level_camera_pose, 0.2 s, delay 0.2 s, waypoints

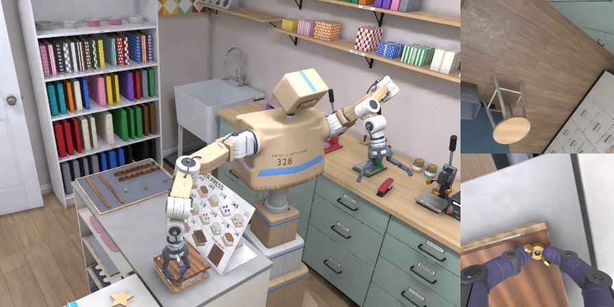R -142 1093 1062, 0 100 0, -95 0 -32, 10, tips 0 -13 146, 0 13 146. L 677 838 1379, 26 91 -33, 88 -36 -30, 126, tips 0 101 127, 0 -100 130. Base. Camera 2031, 3 48 88, 100 -5 0
R465773515500600500405500468010t500500500i500500500 L669709595526591467588464470126t500500500i500500500 B500500500

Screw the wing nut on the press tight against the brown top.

R465773515500600500405500468021t500492500i500508500 L669709595526591467588463469126t500500499i500498499 B500500501
